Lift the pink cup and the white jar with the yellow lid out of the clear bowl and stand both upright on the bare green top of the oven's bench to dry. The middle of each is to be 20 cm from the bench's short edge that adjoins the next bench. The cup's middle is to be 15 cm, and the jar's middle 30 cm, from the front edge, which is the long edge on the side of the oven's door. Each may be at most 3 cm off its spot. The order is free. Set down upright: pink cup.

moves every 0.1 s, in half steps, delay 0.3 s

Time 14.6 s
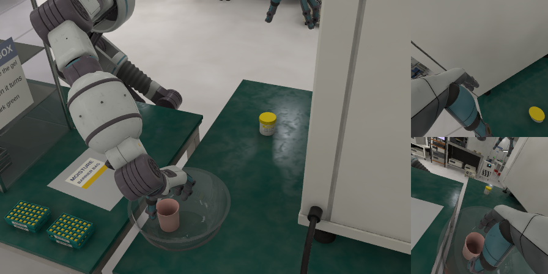C538 R460728471486598512566500575081t521508653i530610655m506608655e404615519 L559662610500600501408500540119t522514652i530370654m506370654e558636730

R497516503t500504500i500497500m500495500
R498506501t500504500i500497500m500495500
Rt500504500i500497500m500495500
Rt500504500i500497500m500494500
Rt500504500i500496500m500494500
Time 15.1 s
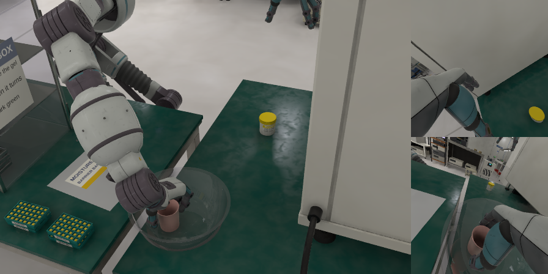C538 R459735471487598511566500575068t522514653i530605655m506600655e405619518 L559662610500600501408500540119t522514652i530370654m506370654e558635730

Rt500504500i500496500m500494500
Rt500499500i500496500m500498500
Ri500495500m500500499
Ri500495500
Ri500494500
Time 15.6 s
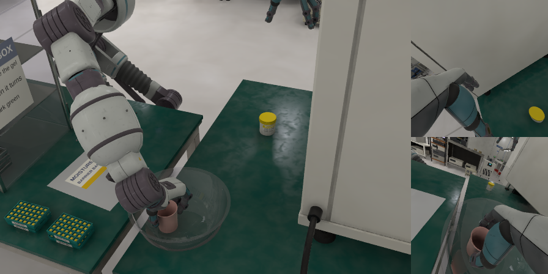C538 R459735471487598511566500575058t522518653i530600655m506594655e405619518 L559662610500600501408500540119t522514652i530370654m506370654e558636730

Ri500494499
Ri500493499
Rt500505500i500497499
Rt500512499i500495499m500497500
Rt501520498i500491499m500495499
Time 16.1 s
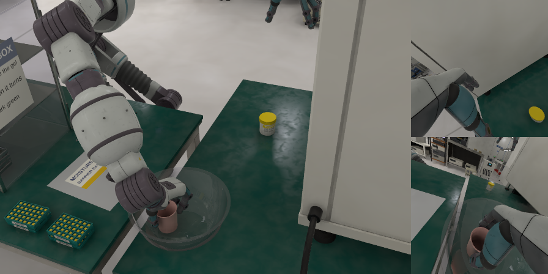C538 R459735471487598511566500575057t522516653i530592655m506594654e405619518 L559662610500600501408500540119t522514652i530370654m506370654e558636730

R501498502502498499500t501519497i499489498m500495499
Rt502518498i499486498m500494499
Rm500493499
hold
Rt502518498
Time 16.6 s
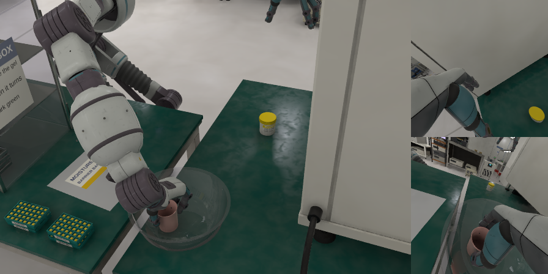C538 R459735472487598512566500575052t521520653i530593655m505593654e405619518 L559662610500600501408500540119t522514652i530370654m506370654e558636730

hold
R500496500
R500482500500502500500
R500464500
R500442500
R501424502498500501500
R504414505e489442517
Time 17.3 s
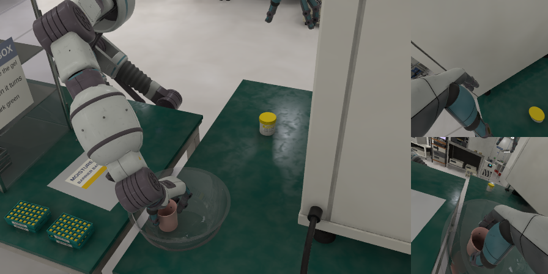C538 R459732471487598512567500575052t522519653i530592655m505592654e403616519 L559662610500600501408500540119t522514652i530370654m506370654e558636730

R508410510
R515416518
R519430529
R519450529
R516466522
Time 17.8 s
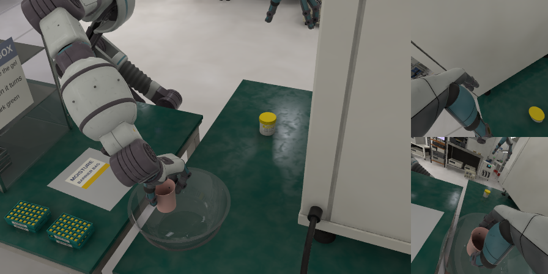C538 R460710473487599511567501574052t522519653i530592655m505592654e399601524 L559662610500600501408500540119t522514652i530370654m506370654e558636730

R508484512
hold
R500502500502500499500
hold
R503500503
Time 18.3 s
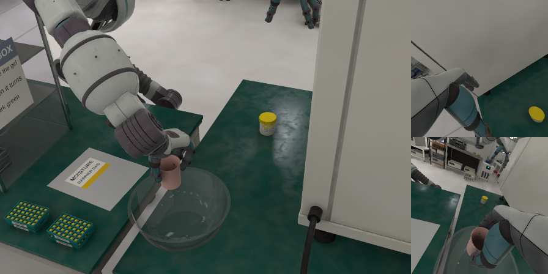C538 R464700479487599511567501575052t522519653i530592655m505592654e398595526 L559662610500600501408500540119t522514652i530370654m506370654e558636730

R513498519
R526500538
R542498559t501519497
R552498577
R558498586
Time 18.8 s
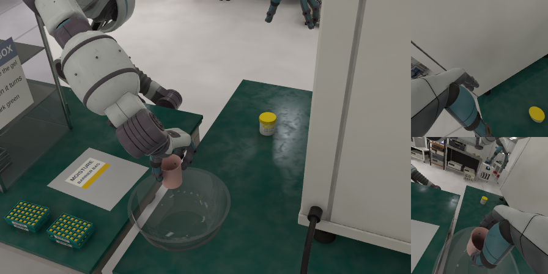C538 R466700482487598512567500575052t522519653i530592655m505592654e399593527 L559662610500600501408500540119t522514652i530370654m506370654e558636730

R560498587
R560498587e528468520
R561498589
R561498589
R561500589e518490509
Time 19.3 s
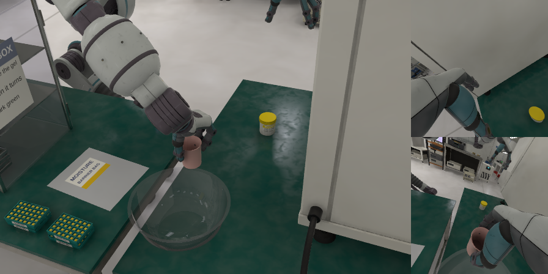C538 R481700503486598511567501575052t521520653i530592655m505592654e404584532 L559662610500600501408500540119t522514652i530370654m506370654e558636730

R560500587e510498503
R560498587e516498503
R561496589e515504499
R561498589e518508498
R558500588e520512495
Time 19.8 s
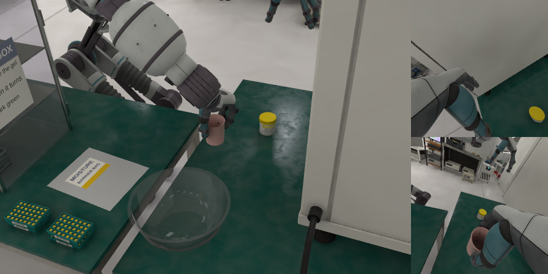C538 R498700527486598511567501575052t521520653i530592655m505592654e411580536 L559662610500600501408500540119t522514652i530370654m506370654e558636730

R560498587e521518493
R560498587e530518496
R561498589e535516498
R561498589501500497500e540518499
R560500587e539526495
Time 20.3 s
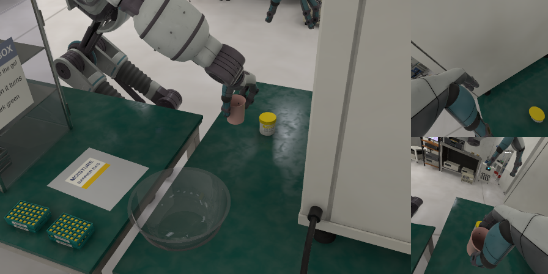C538 R514700552486598511566501575052t521520653i530592655m505592654e419582536 L559662610500600501408500540119t522514652i530370654m506370654e558636730

R562502586e542532494
R562504586e547532496
R560512587e552538497
R559520585501500497500e556548495
R558532581e559560494
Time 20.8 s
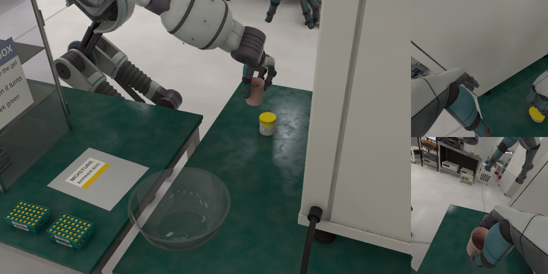C538 R531700576486598511566501575052t521520653i530592655m505592654e432587536 L559662610500600501408500540119t522514652i530370654m506370654e558636730

R557544578e562566495
R550558571e562578495
R547568566e559574500
R538582554e559576505
R531588540e551572506
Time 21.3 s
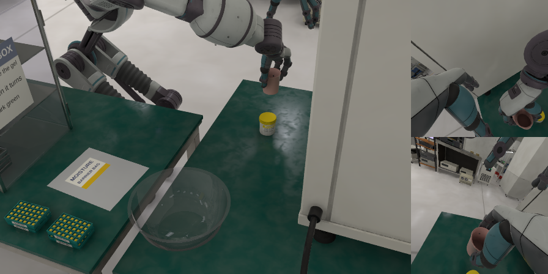C538 R546708599486598511566501575052t521520653i530592655m505592654e449602536 L559662610500600501408500540119t522514652i530370654m506370654e558635730

R519584523501500497500e537562504
R510572509e523552500
R501554502e512536498
R500534500t501514498i500491499m501496499
R502514499t500505500i500497500m500499500
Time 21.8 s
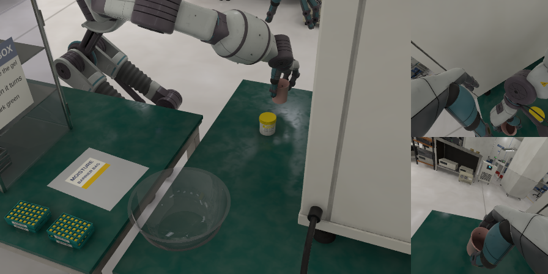C538 R555730611486598512566500575051t521520653i530592655m505592654e462619538 L559662610500600501408500540119t522514652i530370654m506370654e558636730

R497510499t500499500i500501500m500501500
hold
Rt500499500
R500502500i500501500m500501500
Rt500498500i500503500m500503500
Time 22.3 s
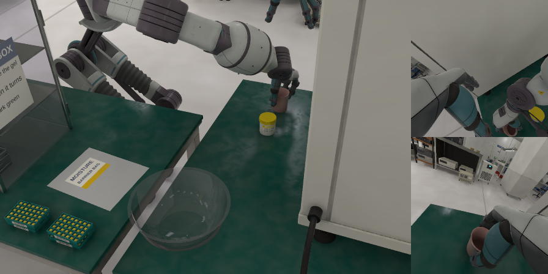C538 R555736611487598512566500575055t521518654i530593655m505593655e463622538 L559662610500600500408500540119t522514652i530370654m506370654e558635730

Rt500494500i500508500m500509500
Rt500491500i500510500m500510500
Rt500491500i500511500m500511500
Rt500492500i500510500m500510500
Rt500496500
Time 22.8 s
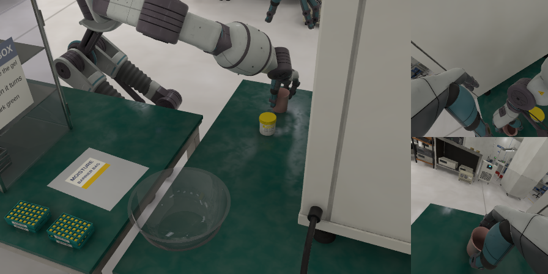C538 R555737611487598512566500575068t521512654i530601655m505601655e463622538 L559662610500600501408500540119t522514652i530370654m506370654e558635730

hold
R500496500t500498500i500502500m501502500
R500480500t500495500i500505500m501505500
R500458500t500492500i500508500m500508500
R502432499t500490500i500510500m500510500
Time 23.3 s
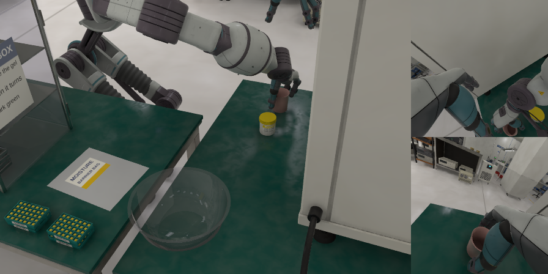C538 R555736611487598512566500575086t521505654i530611655m505611655e463622538 L559662610500600501408500540119t522514652i530370654m506370654e558635730

R499414498t500490500m500511500e477450500
R493404487t500490499i500507500m500511500e463454492
R488406472t500493498i500506499m500508499
R484416455i500506499m500505500
R477434447i500504499m500502500
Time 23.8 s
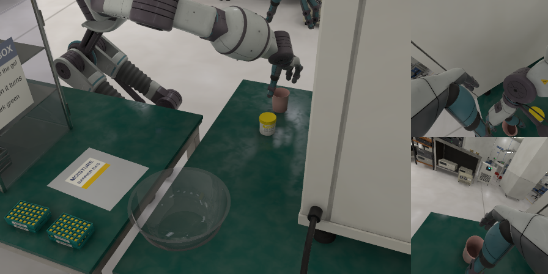C538 R554718610487599512566500575114t521490653i530623655m506626655e457611537 L559663610500600500408500540119t522514652i530370654m506370654e558636730

R478454450
R487468462
R495484480
hold
hold
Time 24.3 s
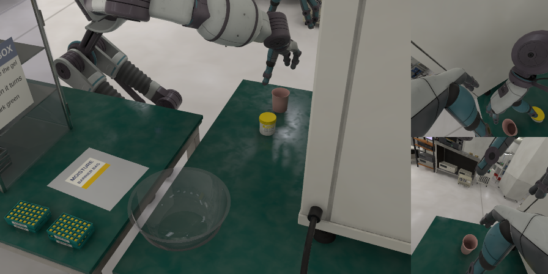C538 R549701598488599512566499575119t521486652i530630654m506631655e444604533 L559662610500600500408500540119t522514652i530370654m506370654e558636730

hold
hold
R498500501
hold
R500500500
hold
